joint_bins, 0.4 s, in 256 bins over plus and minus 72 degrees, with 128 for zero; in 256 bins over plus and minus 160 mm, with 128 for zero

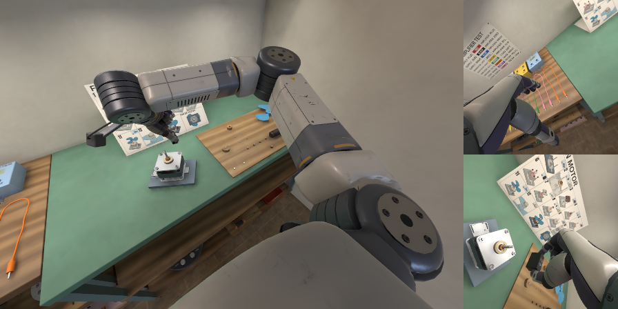R joints 103 27 -91 109 62 -106 68, 537 -120 194, -3 -43 -90, 100 -2 -2, 18, tips 15 24 124, 14 69 125, 6 45 62, -10 43 56, -22 42 51. L joints 94 96 -55 127 94 -90 32, 381 400 286, 0 0 -100, -100 0 0, 96, tips 15 12 123, 21 -106 124, 4 -106 125, -13 -107 122, -28 -104 102. Torso joints 600. Base. Camera 115 -47 512, 55 -40 -73, -59 -81 0

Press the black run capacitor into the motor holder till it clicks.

128 85 103 71 146 126 146 8 127 128 128 128 127 127 128 128 128 128 128 128 128 128 128 128 128 128 128 128 128 128 255 128 128 128 128 128 128 128 128 128 128 128 128 128 128 128 129 128 128 128
